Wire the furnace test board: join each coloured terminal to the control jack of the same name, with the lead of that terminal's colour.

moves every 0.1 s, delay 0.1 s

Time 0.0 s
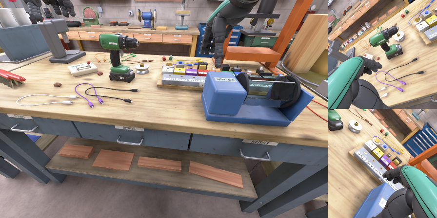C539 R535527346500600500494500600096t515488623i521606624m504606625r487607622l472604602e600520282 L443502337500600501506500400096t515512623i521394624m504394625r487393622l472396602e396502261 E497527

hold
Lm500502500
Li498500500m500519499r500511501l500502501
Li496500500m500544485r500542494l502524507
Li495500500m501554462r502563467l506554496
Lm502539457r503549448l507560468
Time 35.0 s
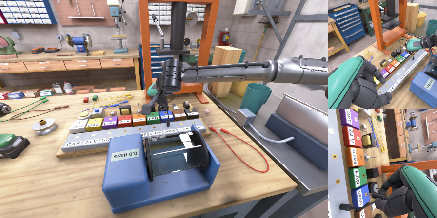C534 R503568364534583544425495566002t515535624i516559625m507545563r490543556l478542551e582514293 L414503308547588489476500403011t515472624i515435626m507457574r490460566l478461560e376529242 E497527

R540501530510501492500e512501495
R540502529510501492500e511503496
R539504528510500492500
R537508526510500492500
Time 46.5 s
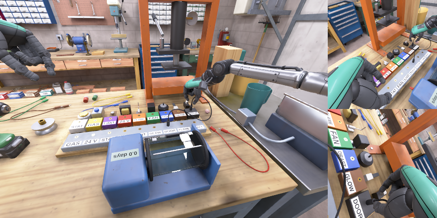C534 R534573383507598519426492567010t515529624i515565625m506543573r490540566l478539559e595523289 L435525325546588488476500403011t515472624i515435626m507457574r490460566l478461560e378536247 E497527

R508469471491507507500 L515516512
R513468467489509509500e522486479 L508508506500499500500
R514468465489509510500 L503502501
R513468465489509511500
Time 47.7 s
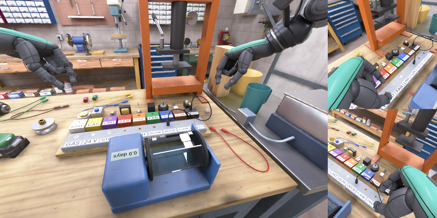C534 R548534340461591485461499592010t515529624i515565625m506544574r490540566l479539560e621519258 L439530329546588489476500403011t515472624i515435626m507457574r490460566l478461560e378537249 E497527

R507485484496505506500
R504492491497502504500
hold
hold
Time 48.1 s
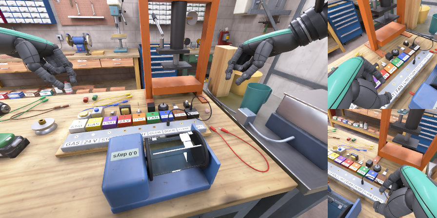C534 R550529335455588483465500594010t515529624i515565625m506544574r490540566l479539560e623521255 L439530329546588489476500403011t515472624i515435626m507457574r490460566l478461560e378537249 E497527

hold
hold
hold
Le501503502
Le504511509
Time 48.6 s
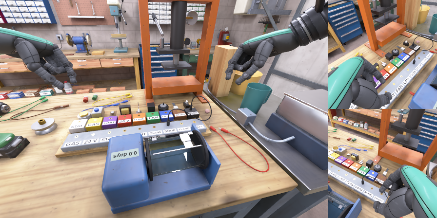C534 R550529335455588483465500594010t515529624i515565625m506544574r490540566l479539560e623521255 L439529329546588489476500403011t515472624i515435626m507457574r490460566l478461560e378538250 E497527

Le506517512
Le508519514
L500499500e510519516
L500499500e512519518
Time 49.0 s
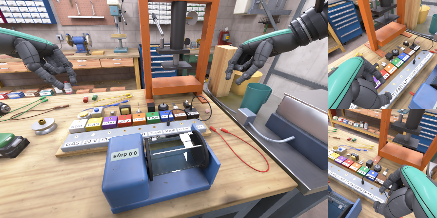C534 R550530335455588483465500594010t515529624i515565625m506544574r490540566l479539560e623521255 L439530329547588488476500403011t515472624i515435626m507457574r490460566l478461560e382546255 E497527

Le514521518
Le513517515
L499500500
hold
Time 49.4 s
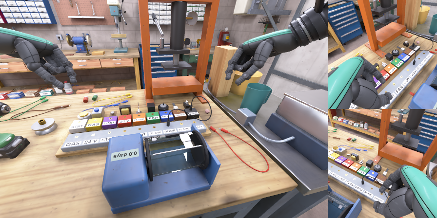C534 R550530335455588483465500594010t515529624i515565625m506544574r490540566l479539560e623521255 L439530329547588488477499403011t515472624i515435626m507457574r490460566l478461560e386552261 E497527

hold
hold
hold
L501500500501500500500 B499500497
B499502489
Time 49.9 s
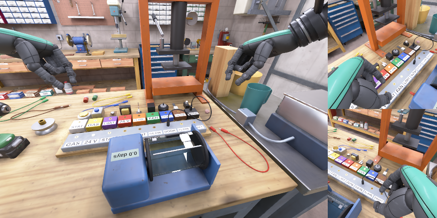C534 R550530335455588483465500594010t515529624i515565625m506544574r490540566l479539560e623521255 L439530329547588488476499403011t515472624i515435626m507457574r490460566l478461560e386552261 E497527

B498504477
B497506465
B495507454
L500499499 B494509444
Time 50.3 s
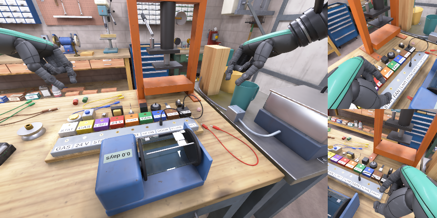C534 R550530335455588483465500594010t515529624i515565625m506544574r490540566l479539560e623521255 L439530329547588489476500403011t515472624i515435626m507457574r490460566l478461560e386552261 E497527

B494510436
B494511430
B494512426
B493513423
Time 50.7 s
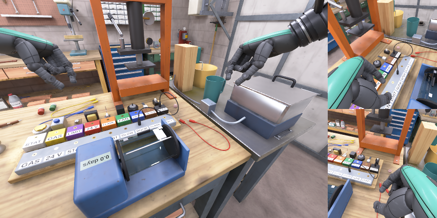C534 R550530335455587483465500594010t515529624i515565625m506544574r490540566l479539560e623521255 L439530329547588489476500403011t515472624i515435626m507457574r490460566l478461560e386552261 E497527

B493513423
B493512425
B493511429
B494510434
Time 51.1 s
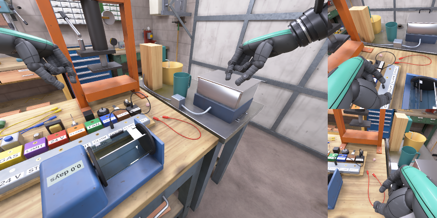C534 R550530335455588483465500594010t515529624i515565625m506544574r490540566l479539560e623521255 L439530329547588489476500403011t515472624i515435626m507457574r490460566l478461560e386552261 E497527

B495509441
B496508450
B496506461
B497504473
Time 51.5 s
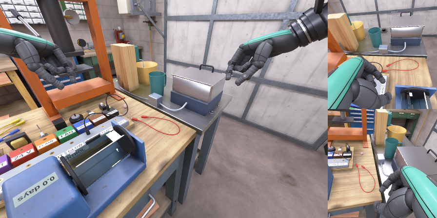C534 R550530335455587483465500594010t515529624i515565625m506544574r490540566l479539560e623521255 L439530329547588489476500403011t515472624i515435626m507457574r490460566l478461560e386552261 E497527

B498503485
hold
hold
hold
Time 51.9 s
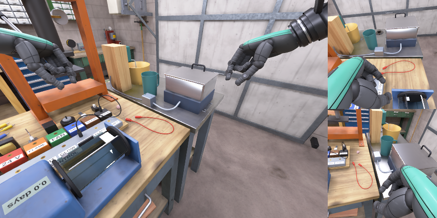C534 R550530335455588483465500594010t515529624i515565625m506544574r490540566l479539560e623521255 L439530329547588489476500403011t515472624i515435626m507457574r490460566l478461560e386552261 E497527

hold
hold
hold
hold
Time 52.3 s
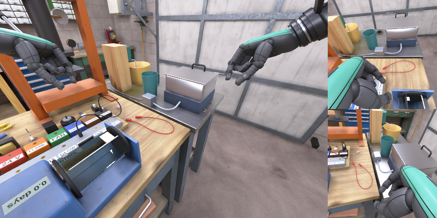C534 R550530335455588483465500594010t515529624i515565625m506544574r490540566l479539560e623521255 L439530329547588489476500403011t515472624i515435626m507457574r490460566l478461560e386552261 E497527

E501500
E516502
E545505
E579509
E607512
